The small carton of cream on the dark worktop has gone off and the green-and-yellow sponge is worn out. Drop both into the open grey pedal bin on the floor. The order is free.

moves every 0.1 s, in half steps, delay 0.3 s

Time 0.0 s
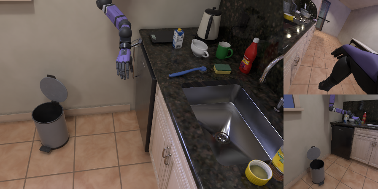C541 R490695516521593470478475406093t515490622i521603619m504605623r487605619l472601598e444639628

hold
R513496516499498496500
R533488538497496489500
R551482562494492483500
R562478573493488479500
R567476581496486476500
R567476583499484476500
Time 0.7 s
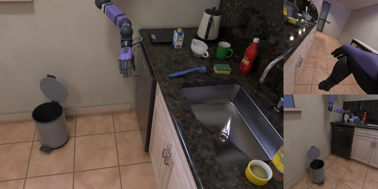C541 R497692523528591469479474406093t515490622i521603619m504605623r487605619l472601598e440638631

R565476585501482476500
R562476588503480477500
R562478588506480480500
R562478588508478483500
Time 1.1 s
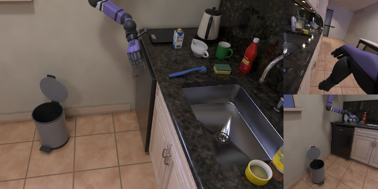C541 R511687541546584471485475404093t515490622i521603619m504605623r487605619l472601598e428636631

R562480588508478486500
R559482590510478487500
R562482590511478492500
R561482592513478493500
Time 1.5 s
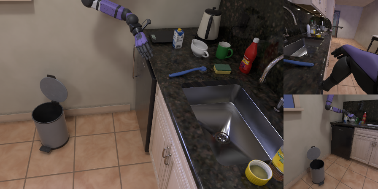C541 R524682560560578483497481402093t515490622i521603619m504605623r487605619l472602598e420634623

R559484593511478494500
R557486593511480497500
R555484595511482497500
R554482596511482497500
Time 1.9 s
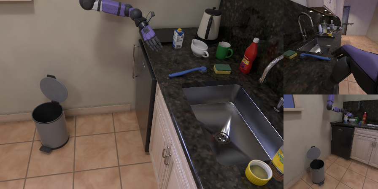C541 R537679580566575499511488401093t515490622i521603619m504605623r487605619l472602598e422635613

R550484598510482499500
R552484598508484497500
R551484599507486496500
R548484599506486497500
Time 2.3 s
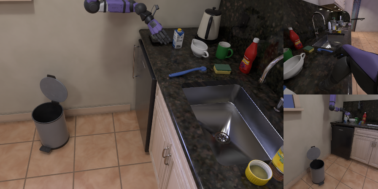C541 R548675601567574513524495403093t515490622i521603619m504605623r487605619l472602598e431637609

R541486589504488499500
R534488571504492499500
R521494544
hold
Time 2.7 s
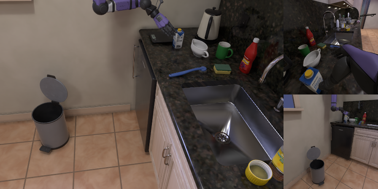C541 R558672621567571522533499406093t515490622i521603619m504605623r487605619l472602598e444640612

R500500503
hold
Rt500501500i500499500m500499500r500499500
R503514500500506500500t500502500r500496500l500497502
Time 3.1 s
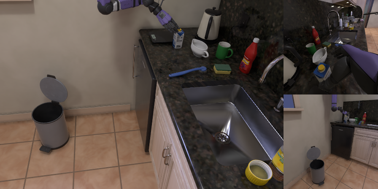C541 R561671627567571524534500406093t515490622i521603619m504605623r487605619l472602598e448640614

R506534503500514500500t500513502i500494502m500496501r500496500
R520550508501516499500t500503500i500497501m500496500
R537558511503512500500t500510501i500496501m500497500
R545554511501506501500t501523500i500490502m500493500
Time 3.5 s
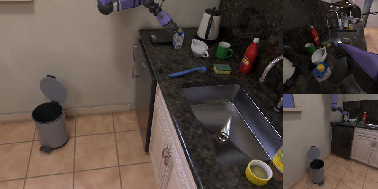C541 R561674627568571521530500405093t515494623i521601620m504604623r488602620l472599600e450640616

R542544511t500497499i500501500m500500499
R531536508
R524528507500500500500m500503500
R516516504
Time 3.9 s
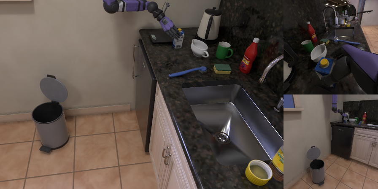C541 R569685629569571517524500403071t515510624i521594622m504598623r488601620l472598600e458640621

hold
Rt500499500
hold
Rt500501500i500499500
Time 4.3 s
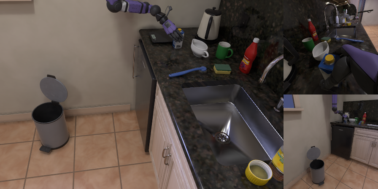C541 R573689630569570517524500403089t515495622i521599620m504601623r488601620l472598600e461640623

Rt500509500i500492502m500491500r500491500l500493503
Rt500512500i500490502m500489500r500488500l501491504
Rt500512500m500489500r500489500l501492503
Rt500510500i500490501m500489500r500489500l500493503
Rt500508500i500484501m500488500r500489500l500492503
Rt500506500m500488500r500489500l500493502
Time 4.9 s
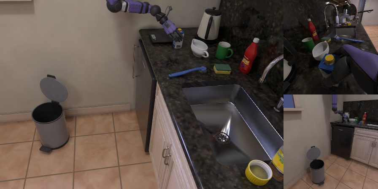C541 R573689630569571517524500403069t515506622i521590622m504590623r488590620l472590604e461640623

Rt500505500i500496500m500494500r500496500l500491502
Rt500496500i500505500m500499500r500496500l500495501
Rt501512499i499497500m500497499r500498500
Rt502527494i499487499m500492498r500496499
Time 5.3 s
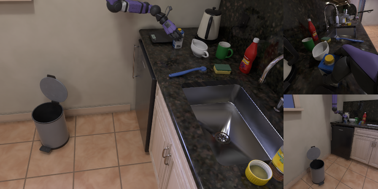C541 R573689630569571517524500403052t515511622i521578623m504579623r488579620l472581607e461640623

Rt503537489i499480497m500489497r500494499
Ri500483498m500488497
R500488500t502537487i500478496m501483496l500495501
R500470500r501494499
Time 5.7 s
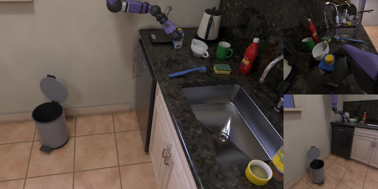C541 R573689630569571517524500403049t516515622i521579623m504578623r487578619l472578607e461640623

R487454482503504497500
R465446453506510494500t502535489i500480497m500485497
R443452426506516494500t501531491i500483498m500487497r500495499
R436460417508518494500t500526492i500486498m500488497r500496500
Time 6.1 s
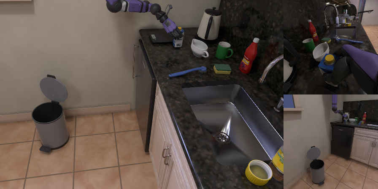C541 R572684629569570517523501403048t516515622i521578623m504578623r488577619l472574608e460640623

R435470412507518496500t499522495i500489499m500490498r500497500
R432478410506518497500t499518496i500490499
R433484414506520497500t499516496i500491499m501491498
R431490414507522499500i500492499
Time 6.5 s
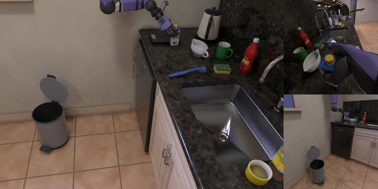C541 R560675612573567513512506401049t515514623i521578623m504578623r487578620l472573608e447640615

R448494436504518499500t500519496i500491499m501490498
R476496470t501524494i500487499m500488498r501496499
R499498496500502500500t501528492i499485498m500487497r501495499
Rt501529492
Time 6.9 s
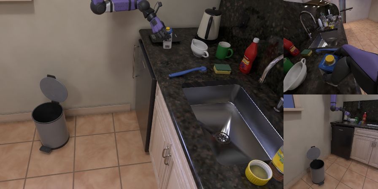C541 R546673595575566505498510401049t515514622i521578623m504578623r487578620l472573608e435638610

Rt501528492
R482498479500506500500
R453500445501516501500
R429504421503524503500t501526493i500486499r500496500
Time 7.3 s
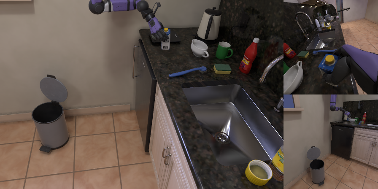C541 R546673594575566504497510401049t515514622i520578623m504578624r488578619l472573608e435638610

R424506418504526504500
R421510421504528504500t501525494i500487499m501488497
R418512424503530506500
R415516429503530506500t501524494
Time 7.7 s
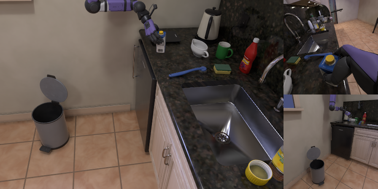C541 R534674580574567495483512402049t515514622i520578623m504578624r487578620l472573608e427636610

R417518434501532504500
R411520436501534504500t501523494m500489497
R411520442501534507500
R405522445501536507500
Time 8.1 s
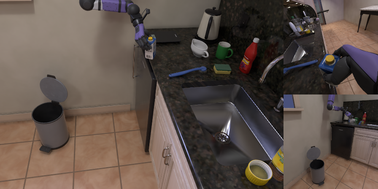C541 R516677564569570481461513409049t515514622i520578623m504578624r487578620l472573608e419634615

R405522451501536507500
R402522456501538507500
R400522462501538507500
R398522466500538506500
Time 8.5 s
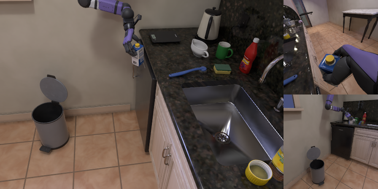C541 R496682552559573466439512421049t515514622i520578623m503578623r487578620l472573608e417633623

R394520473500538506500
R395518480501540507500t501524494
R394518487501540507500
R394516493500540506500
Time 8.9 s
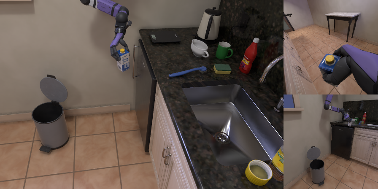C541 R474687545545576452420510441049t515514622i520578623m503578623r487578620l472573608e418632632

R391516499500540506500
R394514504500540506500
R395514509500540506500
R407512511500534506500
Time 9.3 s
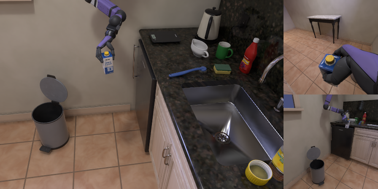C541 R451691542526577442406506466049t515514622i520578623m503578623r487578620l472573608e424633641

R428508510499528504500
R456504507499518504500
R482500504
hold
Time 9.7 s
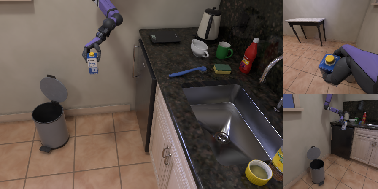C541 R431694544509578438401503490049t515514622i520578623m503578623r487578620l472573608e432633647

hold
hold
hold
hold
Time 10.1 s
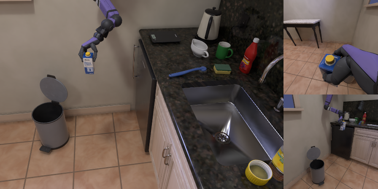C541 R428694545506578437400502493049t515514622i520578623m503578623r487578620l472573608e433633647

R500504500
R500514500e503516500
R500524500e500530500
R500534500e500540500
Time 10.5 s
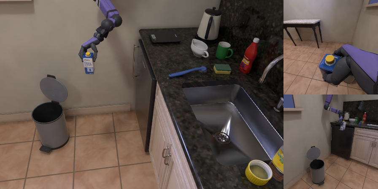C541 R428694545506578437400502493049t515514622i520578623m503578623r487578620l472573608e433633647

R500542500e501542501
R500550500e503544500
R500550500e503544500
R500548500e503544500
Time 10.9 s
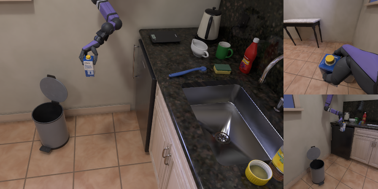C541 R428702545506578437400502493049t515514622i520578623m503578623r487578620l472573608e433641646

R499544501t500524493m501488497e501544501
R500542500e500544500
R500542500e500544500
R500540500e500544500
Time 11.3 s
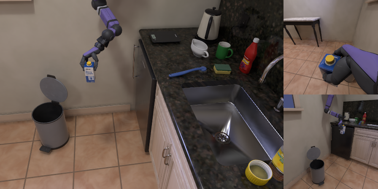C541 R429712545506578437400502493049t515514622i520578623m504578623r487578620l472573608e433650646

R499542501e500544500
R499544501e500544500
R500544500e500544500
R500540500e500544500
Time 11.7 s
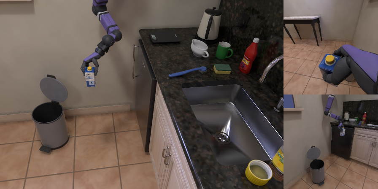C541 R428721545506578437400502493049t515514622i520578623m504578623r487578620l472573608e433659646

R500540500e500544500
R500542500e500544500
R500542500e500544500
R500542500e500544500
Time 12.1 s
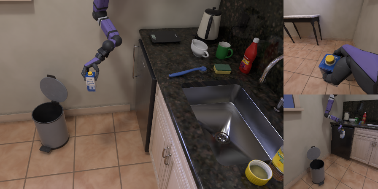C541 R428730545506578437400502493049t515514622i520578623m504578623r487578620l472573608e433669646

R500544500e500544500
R500542500e500544500
R500540500e500544500
R500542500e500544500
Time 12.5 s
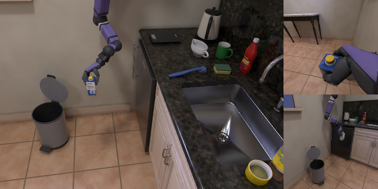C541 R428740545506578437400502493049t515514622i520578623m504578623r487578620l472573608e433678646

R499542501e500544500
R500534500e499544501
R500522500e499534501
R500512500e500520500
